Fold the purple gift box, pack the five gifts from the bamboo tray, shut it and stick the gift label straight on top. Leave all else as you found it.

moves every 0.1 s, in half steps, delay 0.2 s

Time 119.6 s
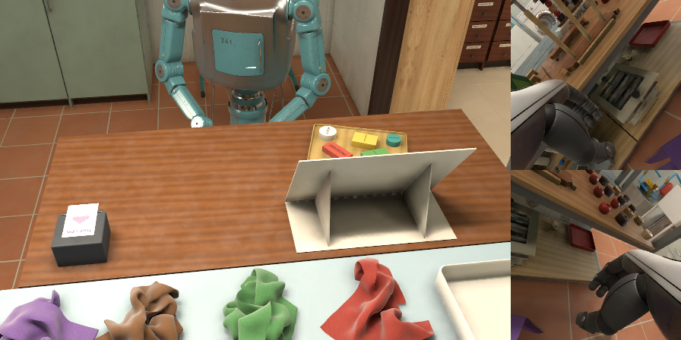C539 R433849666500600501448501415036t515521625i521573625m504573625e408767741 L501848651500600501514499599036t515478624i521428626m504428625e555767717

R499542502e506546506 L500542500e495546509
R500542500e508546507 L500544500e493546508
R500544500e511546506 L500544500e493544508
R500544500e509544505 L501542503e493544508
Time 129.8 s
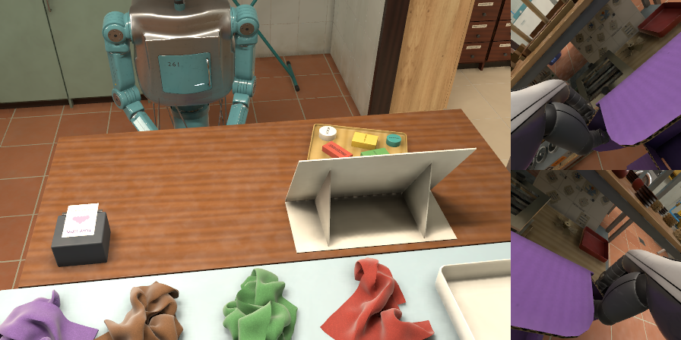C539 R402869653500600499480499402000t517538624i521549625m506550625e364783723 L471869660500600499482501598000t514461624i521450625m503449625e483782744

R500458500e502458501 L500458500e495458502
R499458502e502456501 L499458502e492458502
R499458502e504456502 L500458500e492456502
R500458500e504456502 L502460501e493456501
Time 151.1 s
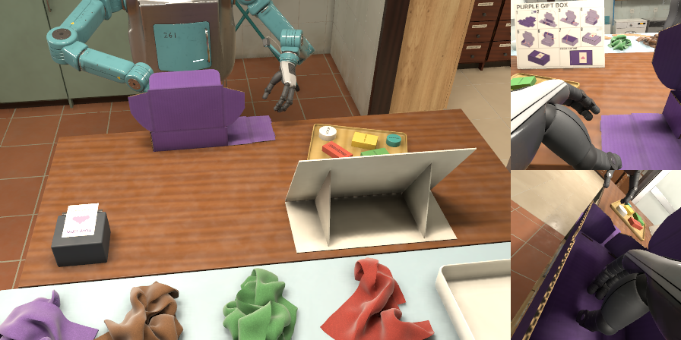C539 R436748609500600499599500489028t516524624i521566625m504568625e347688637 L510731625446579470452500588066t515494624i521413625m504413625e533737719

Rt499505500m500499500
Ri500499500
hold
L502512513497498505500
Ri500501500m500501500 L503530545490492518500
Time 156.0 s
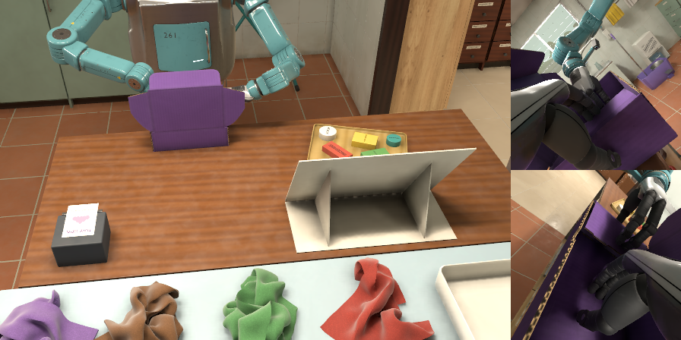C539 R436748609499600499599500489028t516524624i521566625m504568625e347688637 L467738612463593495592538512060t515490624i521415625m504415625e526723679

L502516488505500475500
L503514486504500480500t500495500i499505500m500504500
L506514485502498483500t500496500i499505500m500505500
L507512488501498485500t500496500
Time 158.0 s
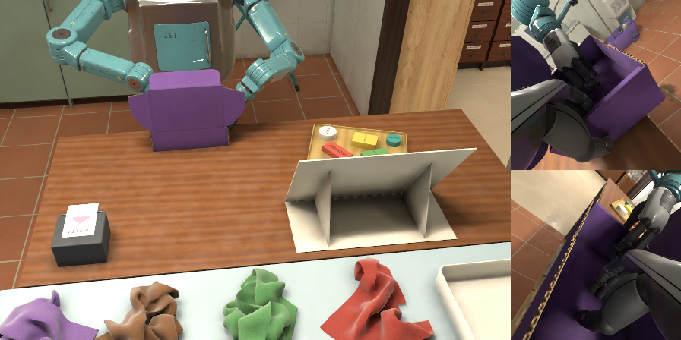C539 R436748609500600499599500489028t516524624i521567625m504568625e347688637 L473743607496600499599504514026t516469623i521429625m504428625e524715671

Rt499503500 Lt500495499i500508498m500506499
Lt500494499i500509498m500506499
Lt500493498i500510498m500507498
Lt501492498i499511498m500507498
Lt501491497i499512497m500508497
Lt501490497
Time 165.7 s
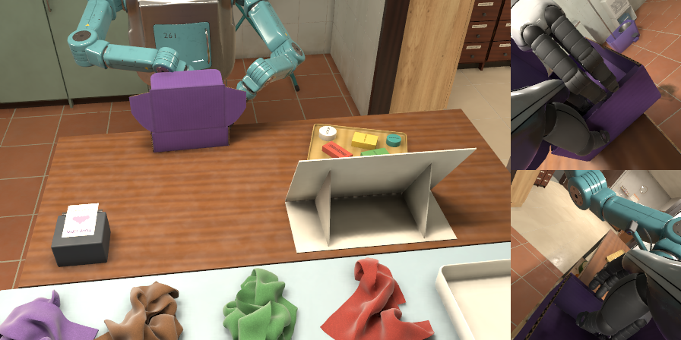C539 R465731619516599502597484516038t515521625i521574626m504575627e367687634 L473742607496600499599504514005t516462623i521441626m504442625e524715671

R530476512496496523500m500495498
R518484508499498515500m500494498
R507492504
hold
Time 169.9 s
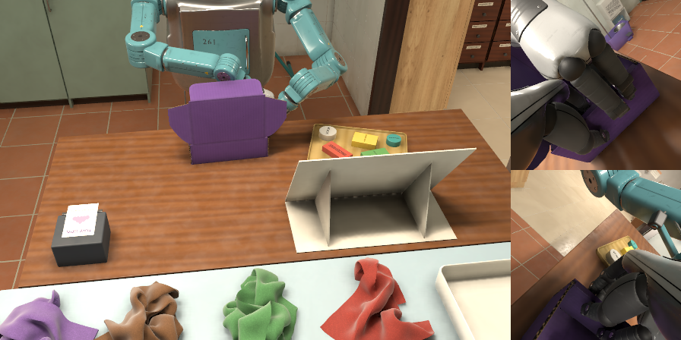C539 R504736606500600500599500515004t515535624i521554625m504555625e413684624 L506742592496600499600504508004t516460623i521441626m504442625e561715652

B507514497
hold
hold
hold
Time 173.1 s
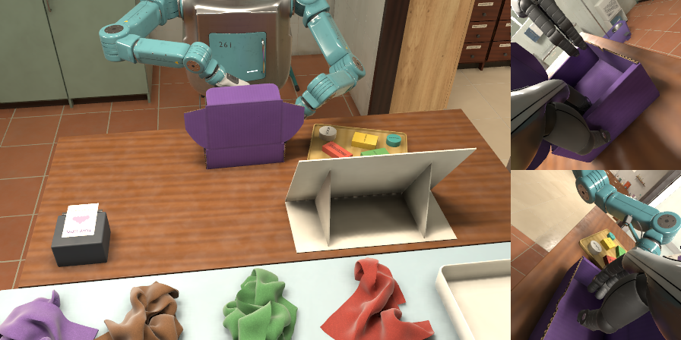C539 R482723599507600500600493501029t515525625i521569626m504569626e393679624 L516743586496600499600504507007t517462624i521440626m505441625e572715646

R426496485510528485500 L495412513500494500500t499506500i500495500m500495500
R441498486511530483500 L488426539502484496500t499515500i499488500m500488500
R451496485512532482500 L472454560503474495500t499510501i500493500m500492501
R454496484514530483500 L456478567501468494500t499510501i500493500m499491501
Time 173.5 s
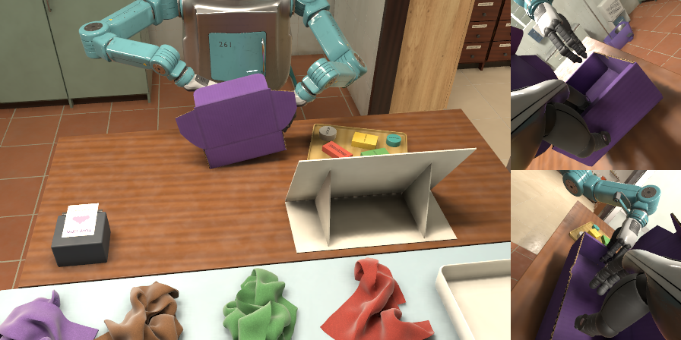C539 R463722596518598504596483479048t515516625i521578626m504578626e372682637 L515728590497600499599503512018t516468623i521434625m505435624e574711644

R454496484513530484500 L434496550502468496500t500511501i500491500m499489501
R454498484511532483500 L412502515501474498500t500515500i500486500m499485500
R453498486512532482500 L405520491502482501500t500515500i500487500m500486500
R453498486512530482500 L418546483502488501500m500493500
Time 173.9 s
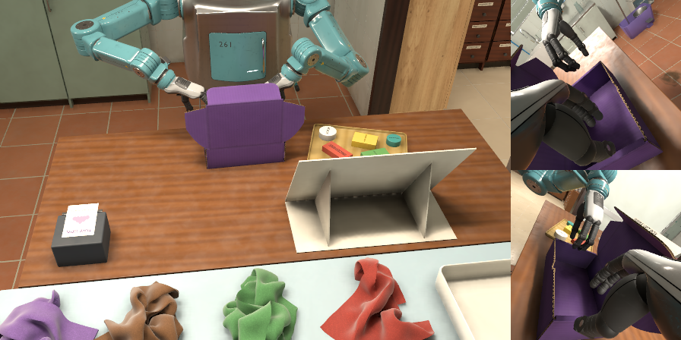C539 R454721593532595507586474457049t515515625i521579626m504579626e364684645 L502725599500600500594500533046t515483624i521422625m504421626e572713645

R454498484511530483500 L446574482500492500500m500497500
R456498485511530483500e474496536 L475596484
R456496485512530482500e473492537 L491594488
R457496483514530483500 L498572492
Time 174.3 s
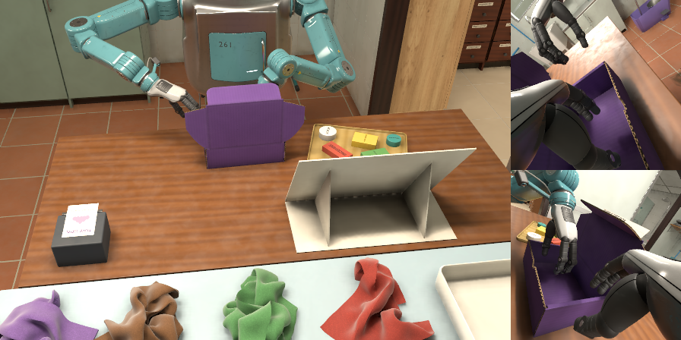C539 R445721589545589506571469436049t515515625i521579626m504579626e357685653 L490739596501600500592499539064t515492624i521414625m504414625e563719645

R463498475515530481500 L500546496
R471500466518528480500 L501532498
R481502455519524478500 L502526501
R491506442521520478500 L504528502i500499500
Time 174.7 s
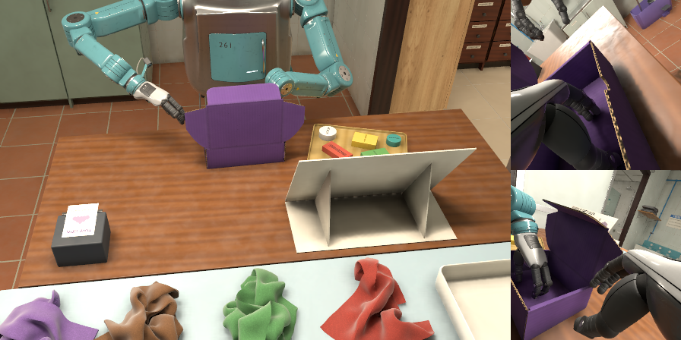C539 R439720586557582504553468422049t515515625i521579626m504579626e354684658 L489748595500600499592501539063t515493624i521415625m504415625e563723647

R498506433521518478500
R502504430523518479500 Li500498500
R502504430524518477500 Lm500497501
R502506430522518476500 Lt500498501
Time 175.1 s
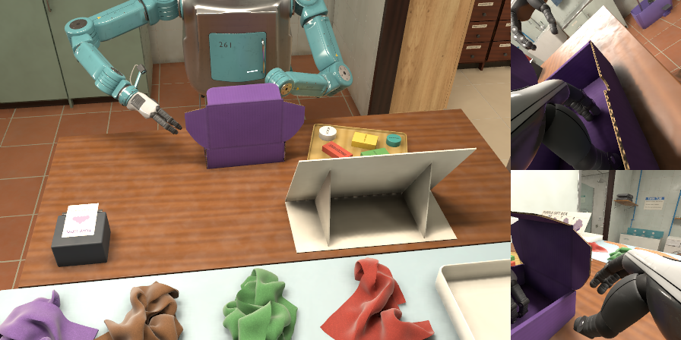C539 R437720572571570508534475409049t515515625i521579626m504579626e359689652 L489748595500600499592501539064t515494624i521415625m504415625e563723647

R503506428522518476500 Li500497501
R505506429522518476500
R505506429524518477500e544510461 Li500497500m501497501
R505506429523518479500 Lm501497501
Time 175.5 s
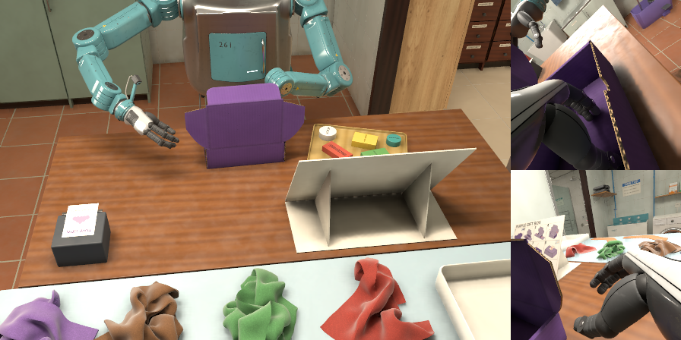C539 R438720558584554509519486403049t515515625i521579626m504579626e367694643 L489748595500600499592501539063t515493625i521415626m504414625e563723647

R503504445517514482500
R502504471 Li500497500
L504528502t500498500m500496501
R501500498500502500500 Li500499500
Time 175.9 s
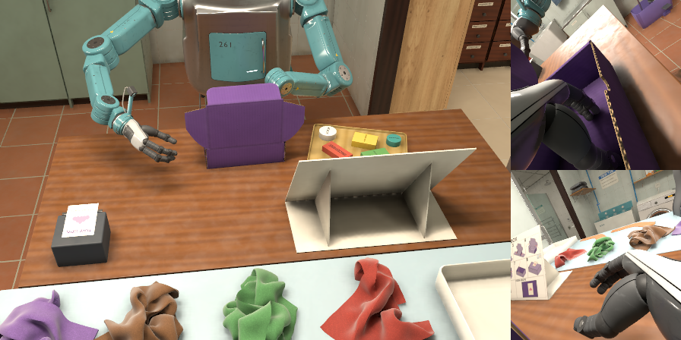C539 R439720548590542507509497400049t515515625i521579626m504579626e375696637 L489748595500600499592500539065t515493625i521412625m505414625e562723647

R501502498 Lt500499500m500498501
Lt500495500i500503500m500501500
Lt500493500i500505500m500502500
Lm500501500
R500502496 Lt500494500i500504500
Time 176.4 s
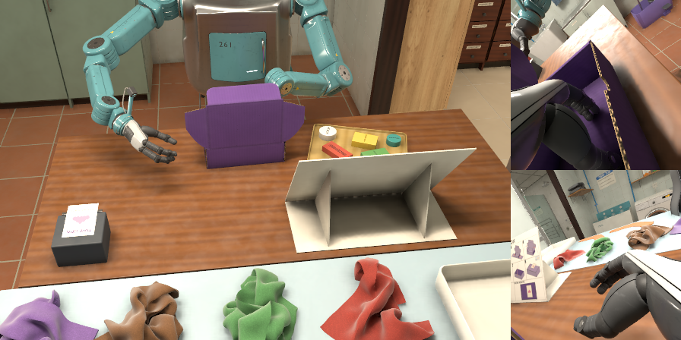C539 R439720548590542506508497400049t515515625i521579626m504579626e375696637 L489748595500600499592500539065t515494624i521413625m504415625e562723647

R498502495 Lt500495500i500503500
Lt500496500
Li500502500m500499500
Lt500497500
hold
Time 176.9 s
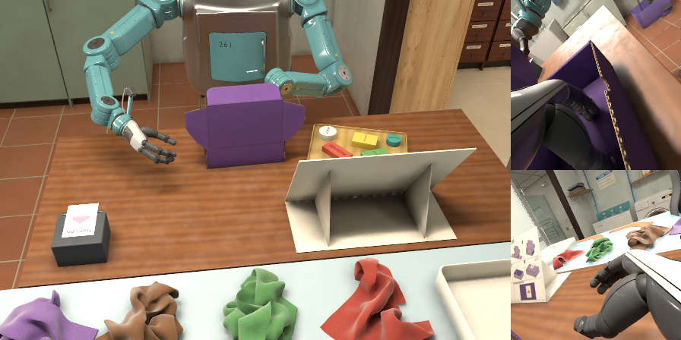C539 R439720547590542506508497400049t515515625i521579626m504579626e375696637 L489748595500600499592501539065t515494624i521413625m504415624e562723647

Lm500499501
Re504516500
Re508528502
Re511534504
Re514534503
Re517534502 Lt500498501
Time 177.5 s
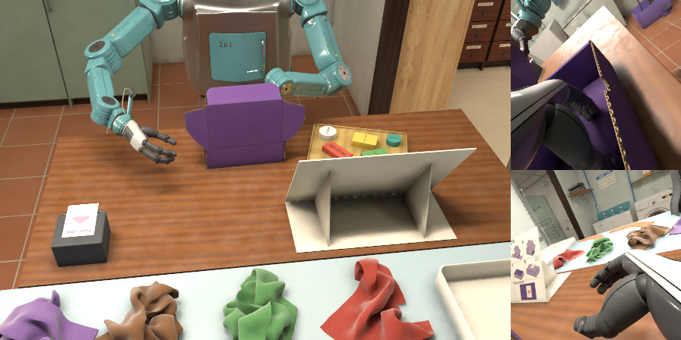C539 R439720547590542506508497400049t515515625i521579626m504579626e376699638 L489748595500600499592501539065t515494624i521413625m504415625e562723647

Re519534503
R502502496e521534503
Re524534502 Li500501500
Re527532501
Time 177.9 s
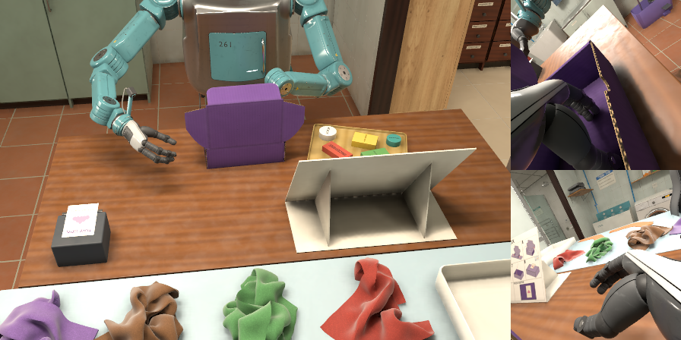C539 R439720547590542506508497400049t515515625i521579626m504579626e380707639 L489748595500600499592500539065t515494624i521413625m504415625e562723647

Re530532500 Lt500497500
Re532530499 Li500502500
hold
R499502497e512508500
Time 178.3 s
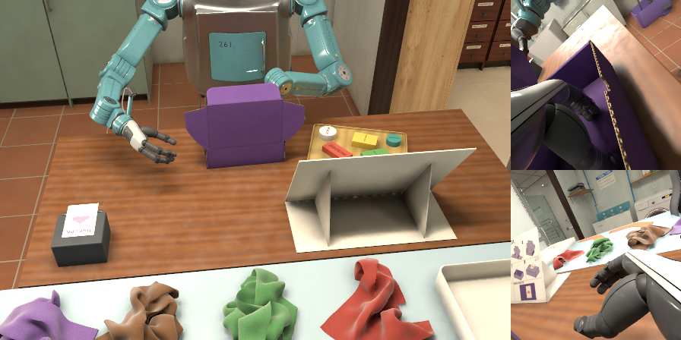C539 R439720547590542506508497400049t515515625i521579626m504579626e387714639 L489748595500600499592500539065t515494624i521413625m504415625e562723647

hold
hold
hold
R538502510500498500500
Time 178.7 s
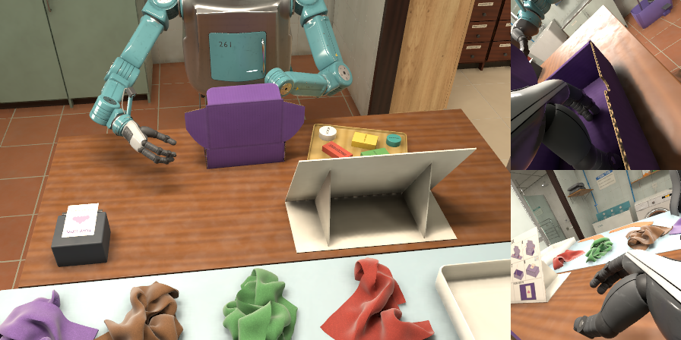C539 R439720547590542506508497400049t515515625i521579626m504579626e388715639 L489748595500600499592500539065t515494624i521413625m504415625e562723647

R572502523500496500500 Li500501501
R572502539
R547500551 Lt500498500
R527502563
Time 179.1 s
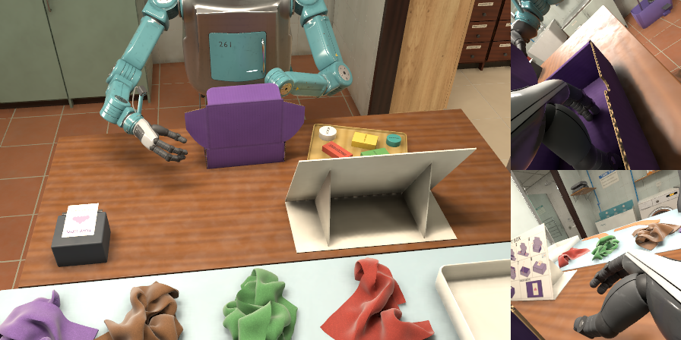C539 R450720552590542508510497401049t515515625i521579626m504579626e389719641 L489748595500600499592501539065t515494624i521413625m504415625e562723647

R522502564 Li500501500
R535502553t501500500
R551500540t502500500i500497500m500497500
R553500524i500497499
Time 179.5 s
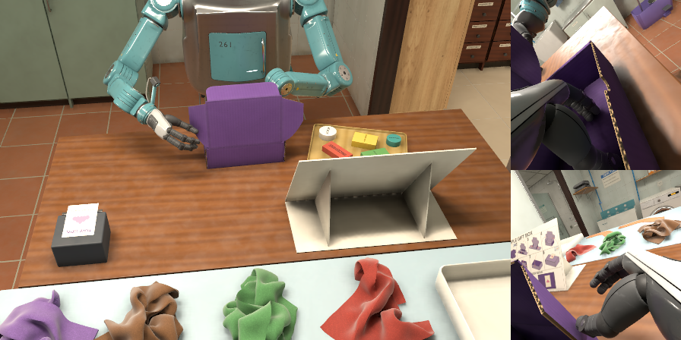C539 R455720564590543507510496401045t512519624i521579626m504579626e383724649 L489748595499600499592501539065t515495624i521414625m504416625e563723647

R543502512t504498501
R524502502
Rt503499500
hold
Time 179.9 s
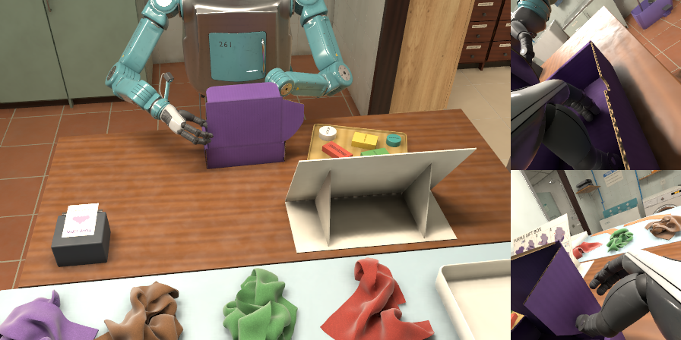C539 R463720568590542508510497401043t515517625i521576625m504576626e385725649 L489748595499600499592501539065t515494624i521413625m504415625e563723647

hold
R508502498m500498500
R514502499t501503500i500499500
R517502498t501513498i500492499m500495499
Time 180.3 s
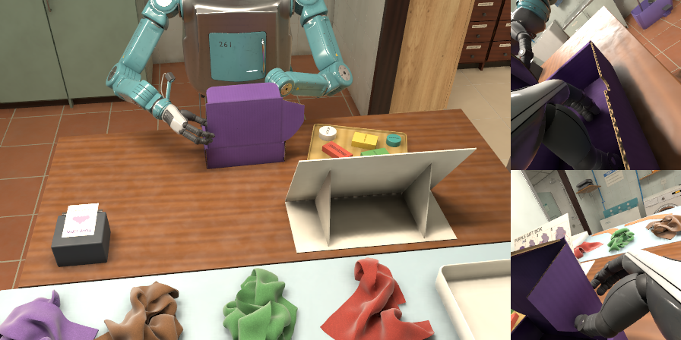C539 R464720568590542508510497401043t515517624i521576625m504576626e385725649 L489748595499600499592501539065t515494624i521413625m504415625e563723647

R514502499t501519496i499488498m500494498
R513504498t501513498i500492499m500496499
R513504498t500505500m500497500
R513504498t500503500i500496500m500498500
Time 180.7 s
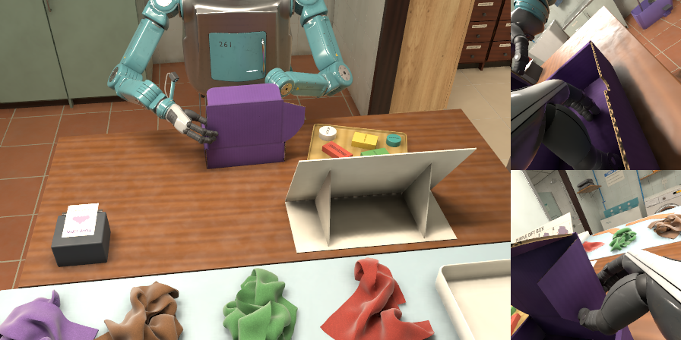C539 R467720568590542508510497401024t516530622i521568624m504570624e387726648 L489748595499600499592501539065t515494624i521413625m504415625e563723647

R513502498t500504500i500495500m500497500
R513504498t501504499i500495499m500497499
R514504499t501505499i500494499m500496500
R514504499t501505499i500494499m500496500
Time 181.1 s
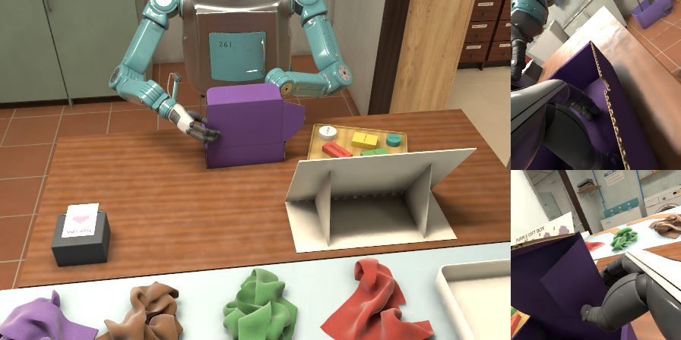C539 R469720568590542508510497401018t515533622i521565624m504567624e388726648 L489748595499600499592501539065t515494624i521413625m504415625e563723647

R512502500t501506499i500494499
R509502500t502507499i500493499m500496500
R505502498t502507498i499493498m500496499
R493502496t502508498i499492498m500495499
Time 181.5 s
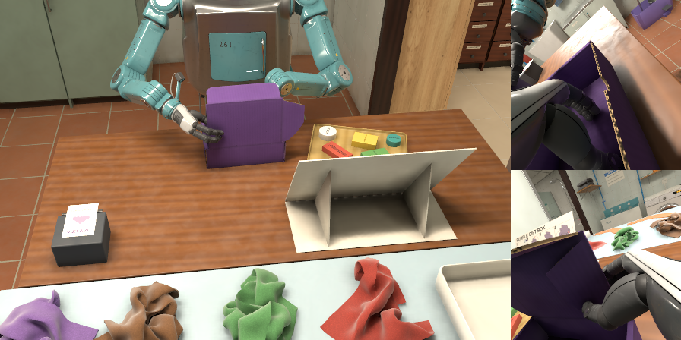C539 R471720568590542508510497401009t515538622i521561624m504563624e389726647 L489748595499600499592501539065t515494624i521413625m504415625e563723647

R480502491t501505498i500494498m500497499
R469502485t500501500i500499500m500501500
R460502481t499498500i501502500m500502500
R452502471t499497500i500503500m500504500
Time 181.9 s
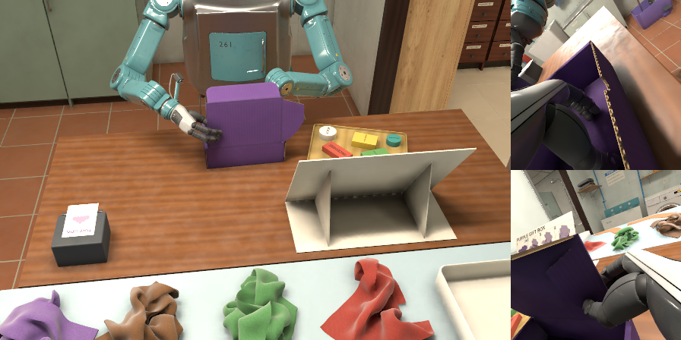C539 R468720567590542508511497401004t516540621i521558623m504560624e388726647 L489748595499600499592501539065t515494624i521413625m504415625e563723647

R443502462t499498500i500503500m500504501
R423502465t500498500i500504501m500504501
R410502478499498502500t500496501i500504501m500503501
R424500497489490508500t500492502i500505501m500504501
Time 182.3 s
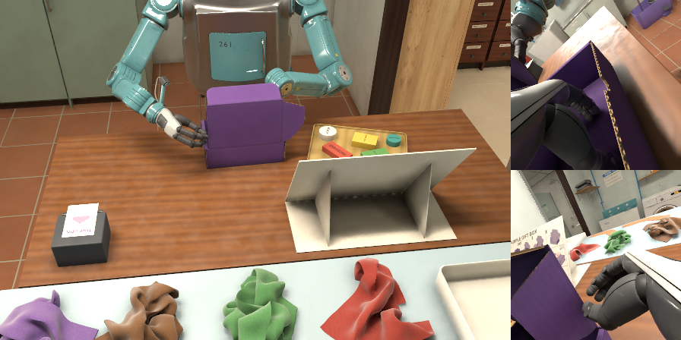C539 R456720561590542508510497401012t515536622i521562624m504565624e386723647 L489748595499600499592501539065t515494624i521413625m504415625e563723647

R455500512482482513500t500491502i500505501
R481502522477478517500
R494502524475478516500t500495501m500501500
R499502527475478516500i500501500m500501500
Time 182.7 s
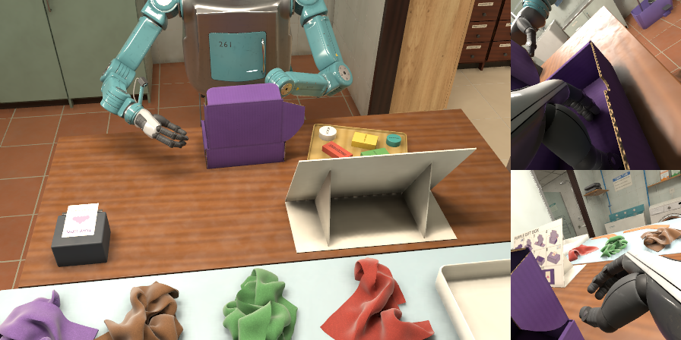C539 R445720563587548511519489403024t515528624i521567625m504568625e382721648 L489748595499600499592501539065t515494624i521413625m504415625e563723647

R501502528475478516500
R501502528477476517500
R500502525477476517500
R500502525475476516500
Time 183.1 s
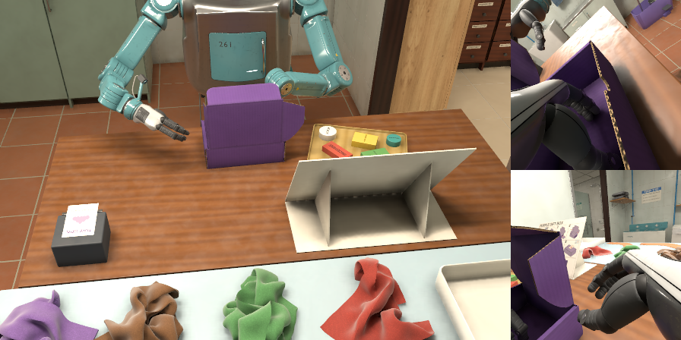C539 R444721570577562515539473412029t515525624i521569625m504569625e380721649 L489748595499600499592501539065t515494624i521413625m504415625e563723647

R501502528475476516500
R501502528477478517500
R501502528477478517500
R501502528475476516500
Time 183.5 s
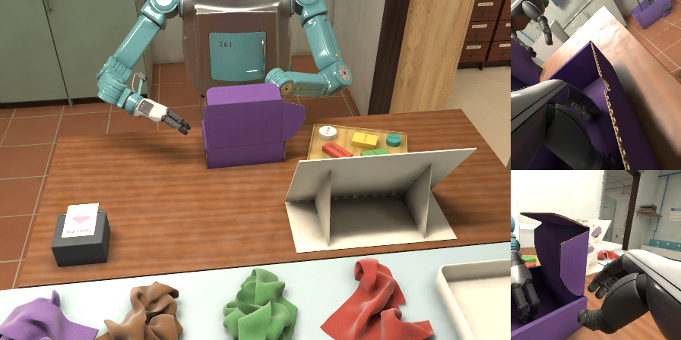C539 R444721575567573515555465424029t515525624i521569625m504569625e378720649 L489748595499600499592501539065t515494624i521413625m504415625e563723647

R501502528475476516500
R501502528477478517500
R501502528477478517500
R501502528475476516500
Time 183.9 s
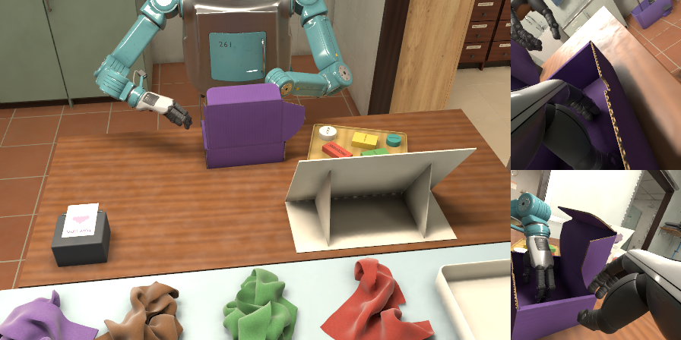C539 R443722582554584510572460443029t515525624i521569625m504569625e376719651 L489748595499600499592501539065t515494624i521413625m504415625e563723647

R501502528476476514500
R500502530478476515500
R500502530477478517500
R500502530475478516500
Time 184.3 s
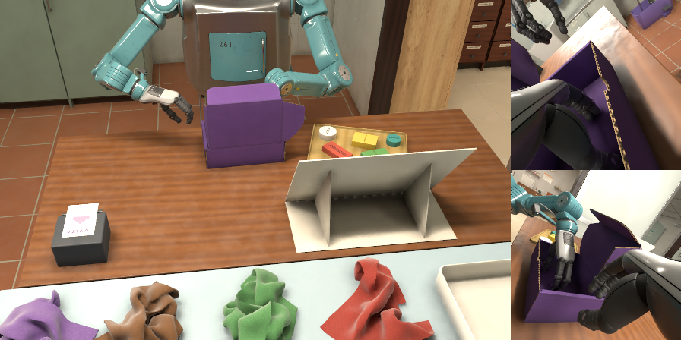C539 R443722588544590504583460461029t515525624i521569625m504569625e374718651 L489748595499600499592501539065t515494624i521413625m504415625e563723647

R499502527478478515500
R500502516485486510500
hold
hold
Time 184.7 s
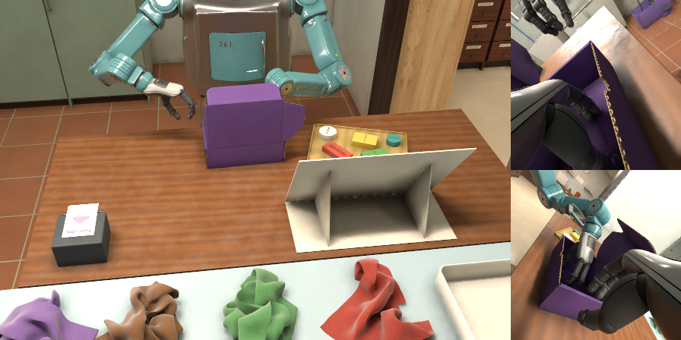C539 R442722594534594493592466482029t515525624i521569625m504569625e372717653 L489748595499600499592501539065t515494624i521413625m504415625e563723647

hold
L507484508
L509440516t500500501i500499500m500497501
L507398516500498500500t500503501i500497500m500496500
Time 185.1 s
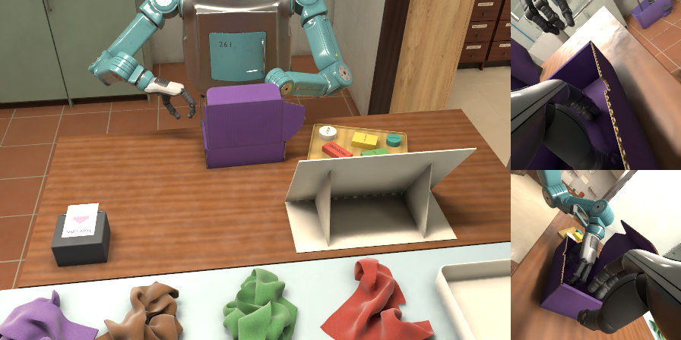C539 R442723594533594493592466482029t515525624i521569625m504569625e372717653 L490748595500600500592500539065t515493624i521413625m504414625e563723647

L512394516501496503500t500496500i500502500m500503500
L527416513502488508500t500495500i500505500m500505500
L544444511503478515500t500496500i500505500m500505500
L556470510503472520500t500495500i500505500m500505500
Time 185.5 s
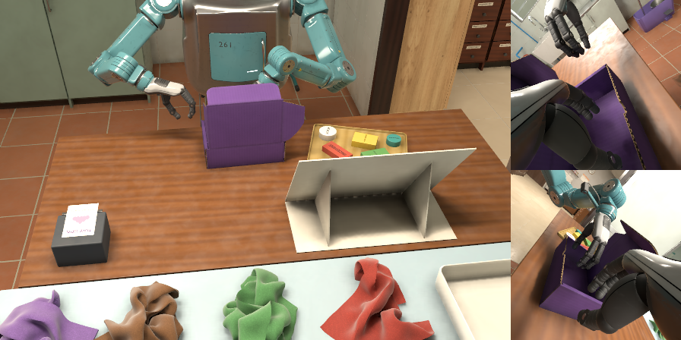C539 R442722594534594493592466482029t515525624i521569625m504569625e372717653 L493728598498600500590502543062t515491624i521414625m504415626e566716643

R500502500 L560488510504472523500i500505500m500504500
L561496509505472523500
R507502499501498503500t500497500i500503500m500502500 L560496508504472523500t500495500i500504500m500503500
R544502503502496513500t500492500i500508500m500508500 L560496508504472523500t500499500i500501500m500501500
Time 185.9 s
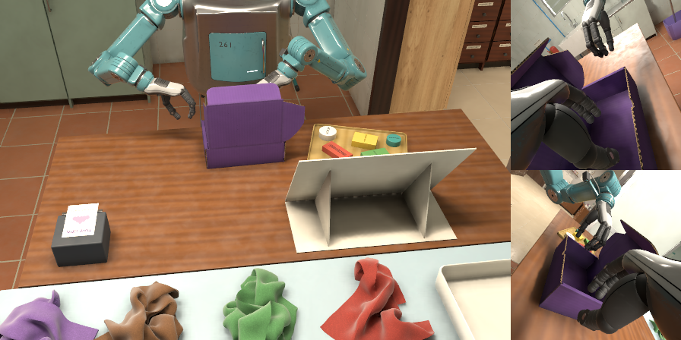C539 R442723594534594493592466482029t515525624i521569625m504569625e372717653 L504723601482598501579514560052t515487624i521420625m504420626e577720653

R582504504504494523500t500487500i500513500m500513500 L560498508504472523500
R605504505504494530500 L561498509503470524500i500499500
R608504507504494530500 L559498509503470524500
R605508508504494530500 L559496509504472523500
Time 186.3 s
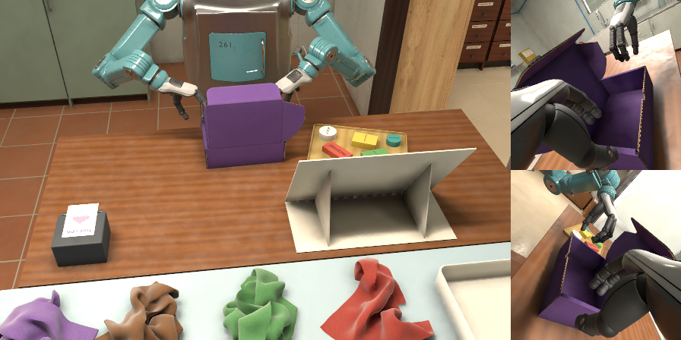C539 R453723594523597496596477485048t515516624i521579625m504579626e377716647 L515722602468595498564523574049t515485624i521422625m504421626e585723663

R600516505503494527500 L559496509504472523500
R576544498501494519500 L559498505505472523500
R547574494501496510500 L555500500505472523500
R521596491 L546498487507474524500
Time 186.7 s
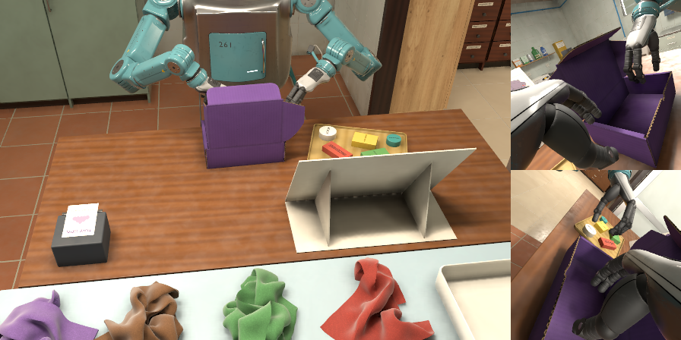C539 R475728595501600500599499489056t515512624i521582625m504583625e398711632 L528721604451587491539531587050t515486624i521421625m504421626e593725681

R512596491 L539500471509476525500
R507576492 L532502454512478527500
R503552495 L526502441514480528500
R501532498 L520502434514482528500
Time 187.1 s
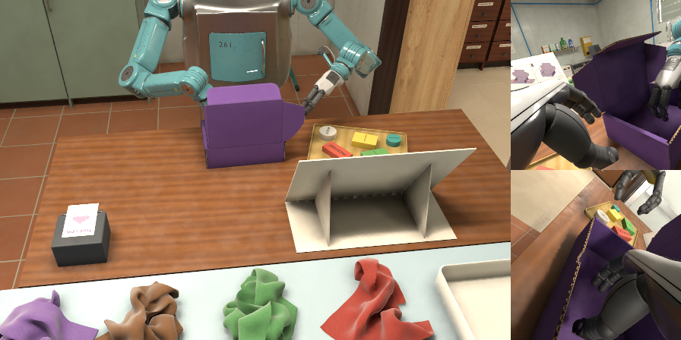C539 R479746593500600501599500490056t515512624i521582625m504583625e401718635 L536721598438577486517530594050t515486624i521421625m504421626e593728685

R500524500 L518502430514484528500
R497526501 L517504427516484529500e468512455
L518506426516482529500
Rt500502500 L518506426516482529500
